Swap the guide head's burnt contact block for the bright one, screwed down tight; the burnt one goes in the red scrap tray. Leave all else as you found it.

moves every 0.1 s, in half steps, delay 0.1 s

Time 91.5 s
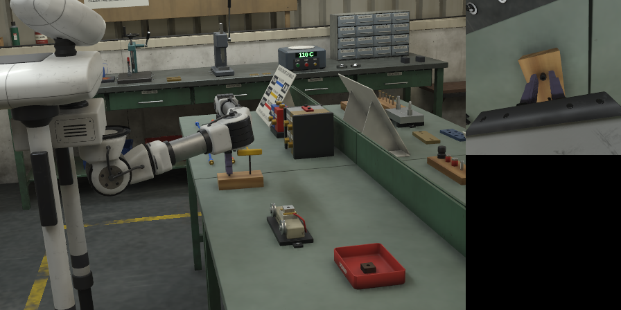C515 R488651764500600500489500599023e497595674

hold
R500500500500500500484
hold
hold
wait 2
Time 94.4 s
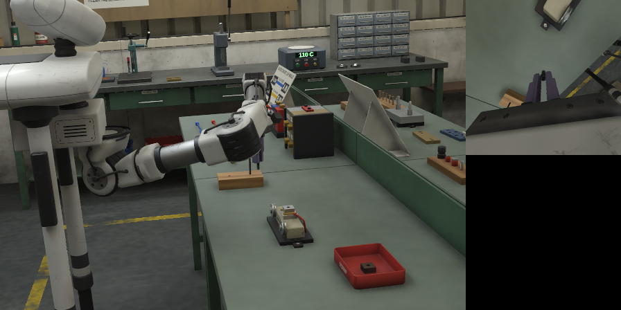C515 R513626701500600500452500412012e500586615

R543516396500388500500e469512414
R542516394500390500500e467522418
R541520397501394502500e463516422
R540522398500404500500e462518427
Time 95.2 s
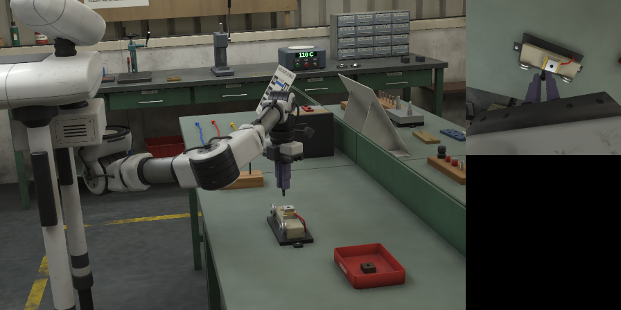C515 R529634661500600500567500426012e487593584

R507510484
R503504495
hold
hold
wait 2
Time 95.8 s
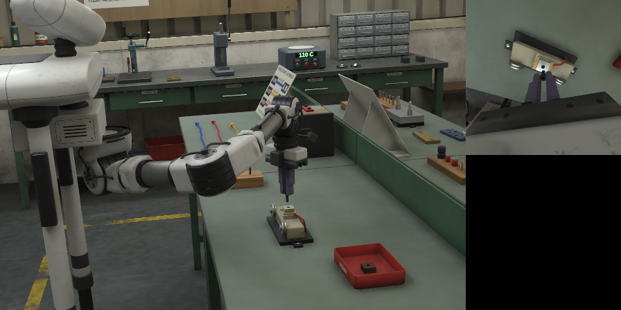C515 R530635658500600500569500427012e485595581

hold
R501502502
R503506503
R503510503
R503512503
R501512502
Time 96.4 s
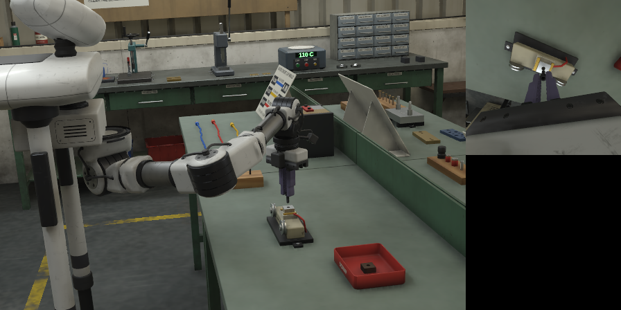C515 R531637658500600500569500427012e486596582

R501512502
R500512500
R500512500
R500512500
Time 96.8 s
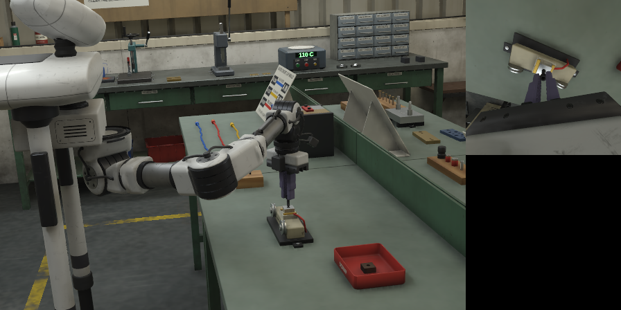C515 R531639658500600500569500427012e486597582

R500512500
R500512500
R500512500
R500510500
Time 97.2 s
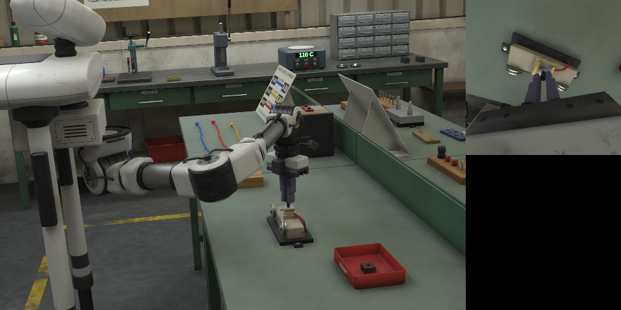C515 R531642658500600500569500427012e486599581

R500510500
R499508498
hold
hold
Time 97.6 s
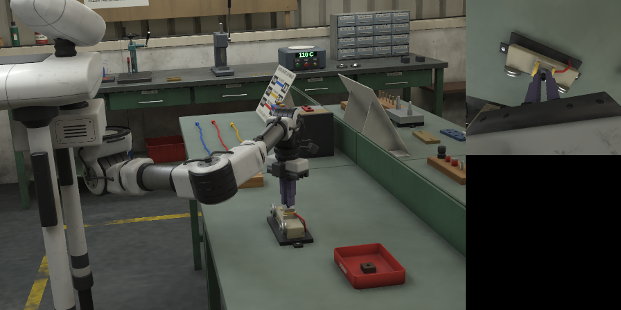C515 R531643658500600500569500427012e486600581

R500502500500548500500e500486503
R500502500499596498500
R500502500497622500500e496480498
R500502500498622501500e497476503
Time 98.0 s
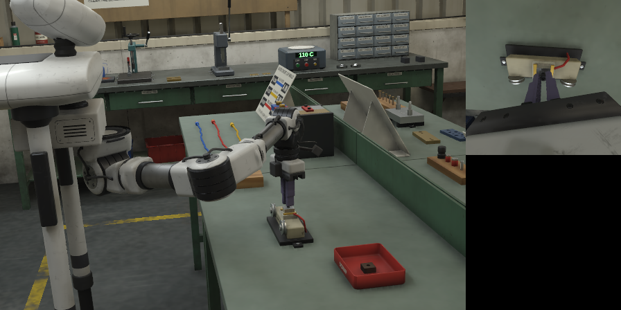C515 R531643658501600500533500406012e485598581

R500502500498622501500
R500502500499624498500e497476503
R500502500499624498500
R500500500497624500500e496474501
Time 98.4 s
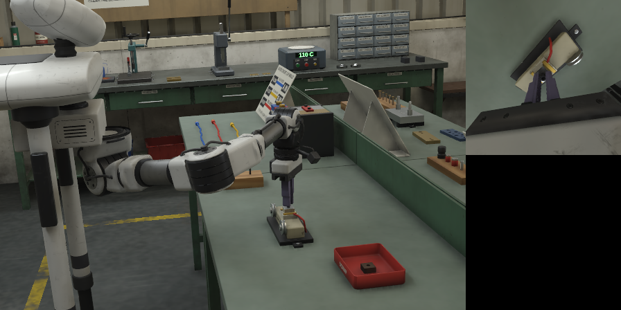C515 R531644658500600500449500414012e485594581

R500500500498624501500e495472504
R500500500500624500500
R500500500500624500500e493474501
R500500500498622501500
